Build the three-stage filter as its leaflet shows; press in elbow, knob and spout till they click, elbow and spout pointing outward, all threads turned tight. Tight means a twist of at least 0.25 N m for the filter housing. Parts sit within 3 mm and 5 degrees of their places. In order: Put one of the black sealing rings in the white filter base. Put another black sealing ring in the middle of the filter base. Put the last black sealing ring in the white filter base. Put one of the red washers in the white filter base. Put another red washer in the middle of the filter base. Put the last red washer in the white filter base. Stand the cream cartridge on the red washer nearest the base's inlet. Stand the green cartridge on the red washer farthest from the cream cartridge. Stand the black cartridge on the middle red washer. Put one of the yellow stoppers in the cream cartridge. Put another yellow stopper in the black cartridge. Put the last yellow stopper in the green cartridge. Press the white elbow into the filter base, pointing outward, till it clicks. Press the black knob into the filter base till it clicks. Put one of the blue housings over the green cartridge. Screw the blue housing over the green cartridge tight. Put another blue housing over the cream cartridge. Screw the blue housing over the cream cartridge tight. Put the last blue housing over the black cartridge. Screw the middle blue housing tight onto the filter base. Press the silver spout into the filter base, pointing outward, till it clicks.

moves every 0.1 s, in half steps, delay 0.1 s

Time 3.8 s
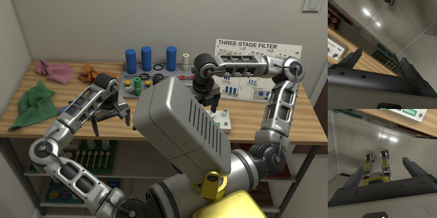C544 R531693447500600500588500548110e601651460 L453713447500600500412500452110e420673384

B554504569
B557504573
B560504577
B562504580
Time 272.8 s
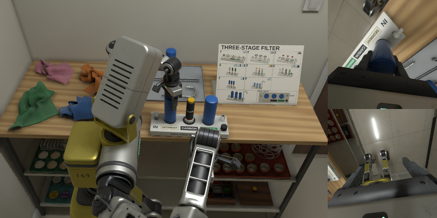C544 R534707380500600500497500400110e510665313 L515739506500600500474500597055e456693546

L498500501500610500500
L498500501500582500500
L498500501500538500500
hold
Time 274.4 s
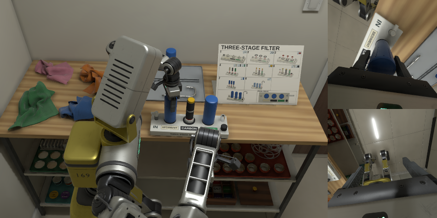C544 R534707380500600500497500400110e510665313 L515739506500600500457500590066e456692546

L500500500500390500500e497498500
L500500500500390500500
L500500500500390500500
L500500500500388500500
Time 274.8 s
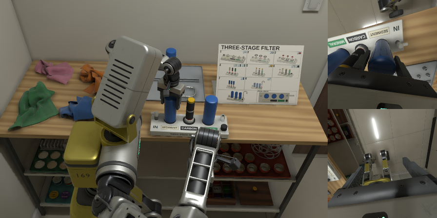C544 R534707380500600500497500400110e510665313 L515739506500600500405500530066e455691545

L500500500500388500500
L500500500500390500500
L500500500500390500500e500494497
L500500500500390500500
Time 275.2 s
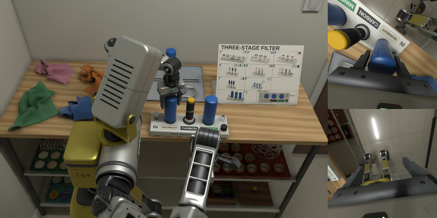C544 R534707380500600500497500400110e510665313 L515739506500600500413499450066e455689545

L500500500500390500500
L500500500501390502500
L500500500501390502500
L500500500500390500500e498490497
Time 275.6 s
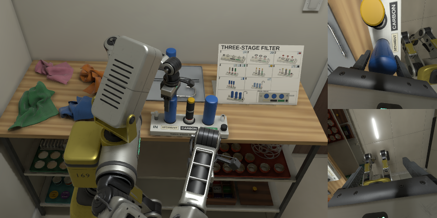C544 R534707380500600500497500400110e510665313 L515739506499600500477500403066e454686544

L500500500502390499500
L500500500502390499500
L500500500500390500500
L500500500500390500500
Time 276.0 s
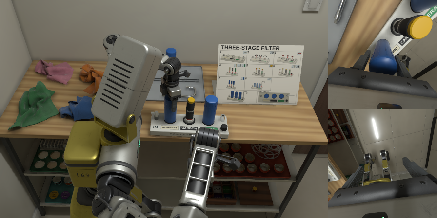C544 R534707380500600500497500400110e510665313 L515739506500600500555500417066e453683543

L500498500500390500500
L500500500500400500500e496488495
L500500500500440500500
L500500500500478500500
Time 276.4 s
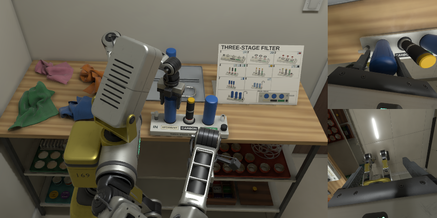C544 R533707380500600500497500400110e510665313 L515739506500600500595500469066e453680542

hold
hold
L500500500500502500485
hold
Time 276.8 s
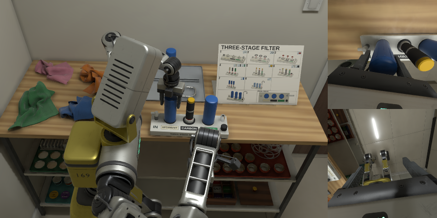C544 R534707380500600500497500400110e510665313 L515739506500600500595500470064e453680542

hold
hold
L497500500500506500500
L497500500500526500495
L497500500500550500500
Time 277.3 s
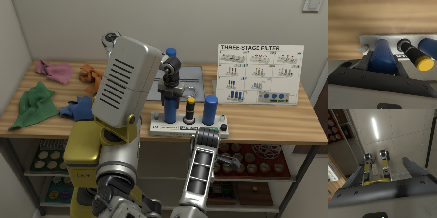C544 R534707380500600500497500400110e510665313 L515739506500600500594500466055e453680542

L497500500500580500500
L498500501500600500500
L498500501500610500500
L498500501500612500500
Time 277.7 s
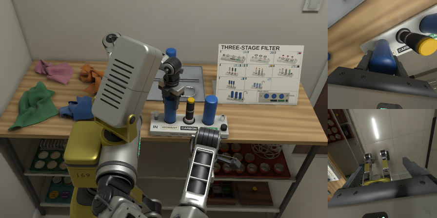C544 R534707380500600500497500400110e510665313 L515739506500600500558500418055e454683543

L498500501500612500500
L498500501500610500500
L498500501500610500500
L498500501500612500500e504520505
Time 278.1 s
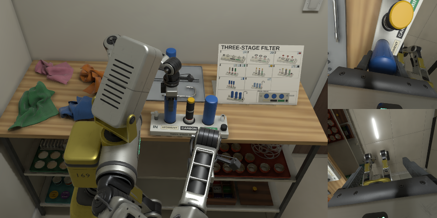C544 R534707380500600500497500400110e510665313 L515739506500600500481500402055e454686544

L498500501500612500500
L498500501500610500500
L498500501500610500500
L498500501500610500500
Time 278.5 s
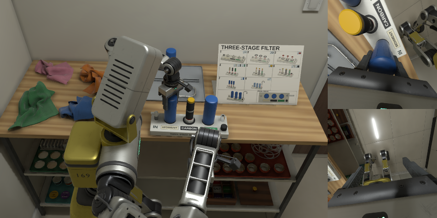C544 R534707380500600500497500400110e510665313 L515739506500600500415500447055e455689545

L498500501500610500500
L498500501500612500500
L498500501500612500500
L498500501500610500500
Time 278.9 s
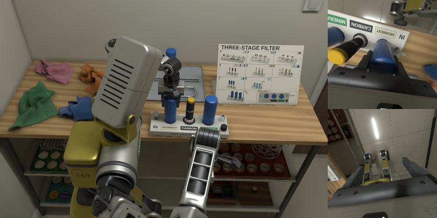C544 R534707380500600500497500400110e510665313 L515739506500600500403500526055e455690545

L498500501500610500500
L498500501500610500500e502514503
L498500501500610500500
L498500501500600500500
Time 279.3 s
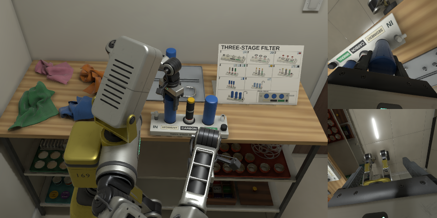C544 R534707380500600500497500400110e510665313 L515739506500600500452500588055e456693546

L498500501498562501500
L497500500
L497500500500508500500
hold
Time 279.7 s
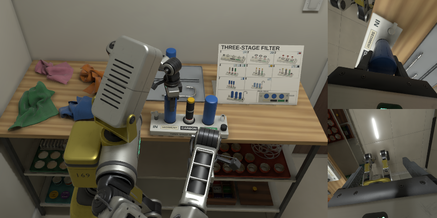C544 R534707380500600500497500400110e510665313 L516739506500600500485500599055e456693546

L497500500500506500513
hold
hold
hold
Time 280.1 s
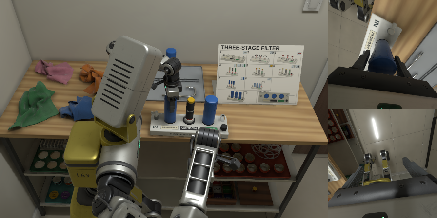C544 R533707380500600500497500400110e510665313 L515740506500600500487500599068e456693546

L502496499
L500480500
L500458500
L500436500
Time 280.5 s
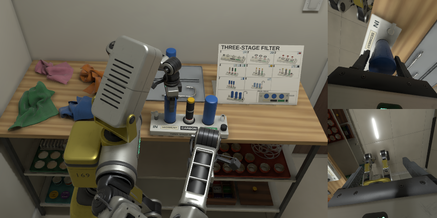C544 R534707380500600500497500400110e510665313 L515736506500600500487500599068e457693546

L500424500
L500434500
L500454500
L500476500
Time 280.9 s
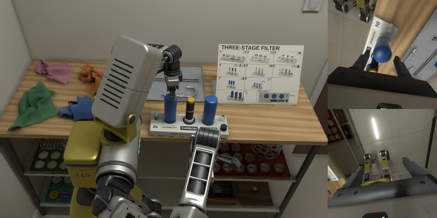C544 R534707380500600500497500400110e510665313 L515722506500600500488500599068e464696547

hold
hold
hold
hold
Le490486497
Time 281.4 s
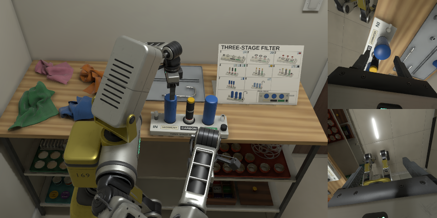C544 R534707380500600500497500400110e510665313 L515720506500600500488500599068e465696547

Le481472494
Le477466492
Le472458489
Le465446483
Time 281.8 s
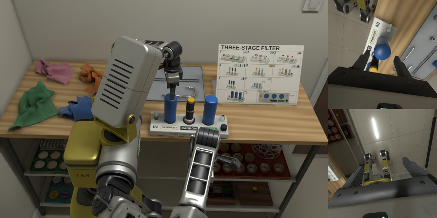C544 R534707380500600500497500400110e510665313 L515720506500600500487500599068e460689546

Le463438477
Le464434472
Le467430465
Le470430460
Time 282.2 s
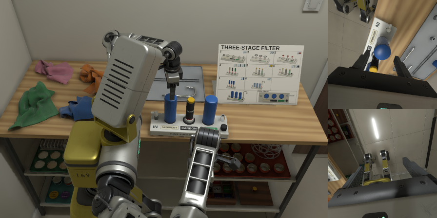C544 R534707380500600500497500400110e510665313 L515720506500600500488500599068e453675540

Le472430456
Le475430449
L500500500e481432444
Le487434442
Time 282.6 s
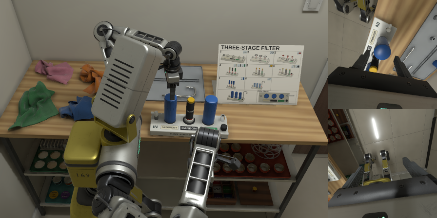C544 R533707380500600500497500400110e510665313 L515721506500600500488500599068e447660529

Le491440442
Le496462461
hold
hold
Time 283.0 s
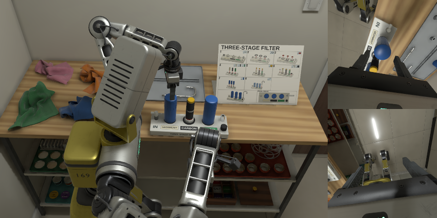C544 R534707380500600500497500400110e510665313 L515720506500600500488500599068e446651521

hold
hold
L502492516500490500500e498510507
L503484538500478500500e493522518
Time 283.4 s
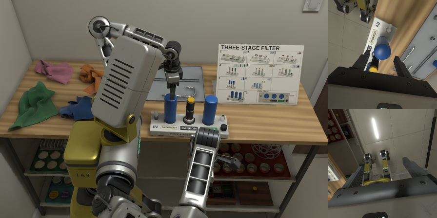C544 R534707380500600500497500400110e510665313 L515720507500600500485500599068e446652522

L502488563500460503500e492534529
L499496583498442504500e495544536
L500502590498432504500e496548538
L500504587500428503500e499542533
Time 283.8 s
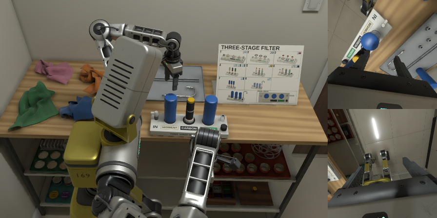C544 R534707380500600500497500400110e510665313 L516718523498600498449501586068e445661529

L500506580500426503500e502520516
L501506574498424504500e507496500
L500506570498424504500e510484493
L500506567498426501500e512484493
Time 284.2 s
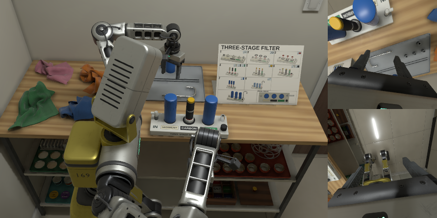C544 R534707380500600500497500400110e510665313 L516720539497600495411500545068e446662530

L502506566498426501500
L501506564498426501500
L502506563497426500500
L502506563497426500500
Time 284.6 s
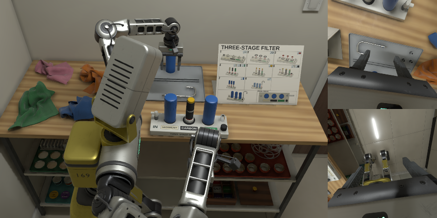C544 R534707380500600500497500400110e510665313 L516721553501600492400500491068e449660530

L502506563497426500500
L504506562496426498500
L504504562498428497500e522494503
L503506565499428498500e525494504
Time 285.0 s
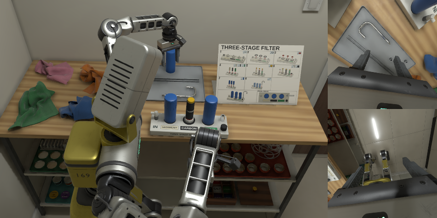C544 R533707380500600500497500400110e510665313 L516722567507599491420500440068e454659531

L502506566499426498500e528500507
L501506569498426497500e527504510
L502506573499426496500
L503506575500426497500
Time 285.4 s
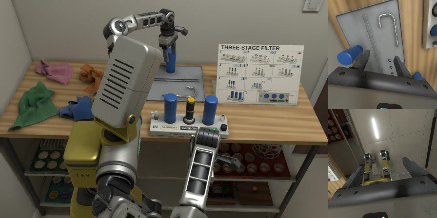C544 R533707380500600500497500400110e510665313 L517723582513599495464499407068e460660534

L504508579500426497500
L503508585502426496500
L502510590502430496500
L502512590502438496500
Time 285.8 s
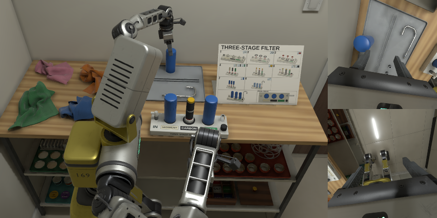C544 R533707380500600500497500400110e510665313 L517725600516599503518500402068e469666538

L502518573502454499500
L503518550502472499500
L501510524502488499500
hold
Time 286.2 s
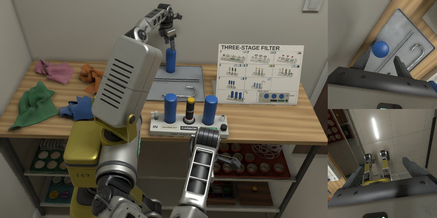C544 R534707380500600500497500400110e510665313 L518728611516599507541500409068e478675542

hold
hold
hold
L502518503
L502536506
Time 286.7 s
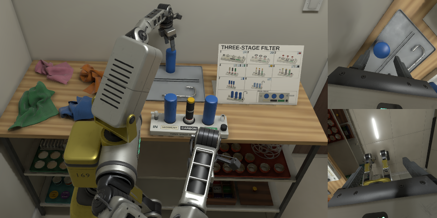C544 R534707380500600500497500400110e510665313 L518728612516598507541500409068e478676543

L505554506
L508562504
L510560503500498500500
L508554504
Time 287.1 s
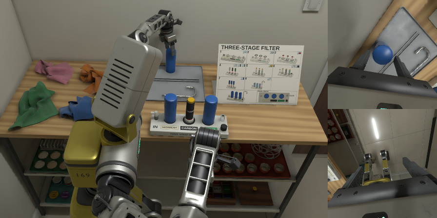C544 R533707380500600500497500400110e510665313 L519740613516598507541500409068e479681544

L505540504
L502526503
L501512502
hold
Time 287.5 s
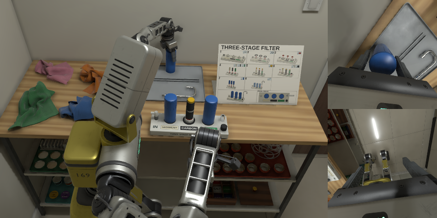C544 R534707380500600500497500400110e510665313 L520748613516598507541500409068e479684545

hold
L500500500500500500476
hold
hold
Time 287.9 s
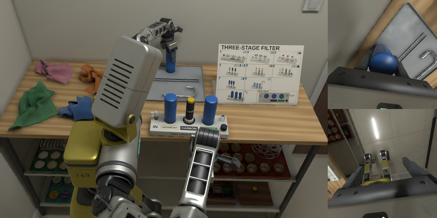C544 R534707380500600500497500400110e510665313 L520748613516598507541500409055e479684545

hold
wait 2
L501482502
L503460500
L505432496500498500500
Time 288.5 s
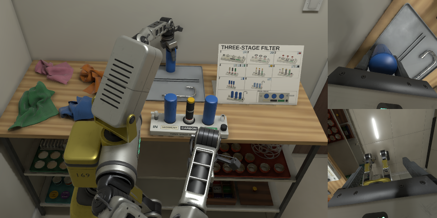C544 R534707380500600500497500400110e510665313 L520744613516598507541500409055e480683545

L508416491500494500500
L520412480500486500500
L536420468500480500500
L551432455500476500500
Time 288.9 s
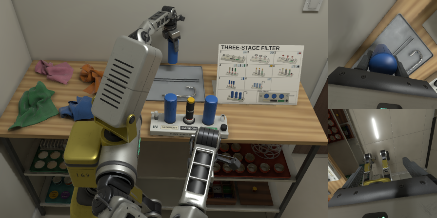C544 R533707380500600500497500400110e510665313 L525726610515598509550500413055e482674541

L561444445500472500500
L563458438500470500500
L561468432500468500500
L552472419499464498500e514438452
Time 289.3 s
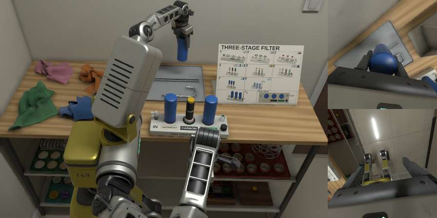C544 R534707380500600500497500400110e510665313 L538717596512598512568501426055e485661534

L541472407499460498500e505432444
L525474396499456498500e485438449
L515476389498454501500e466452461
L506478384498454501500e456464471
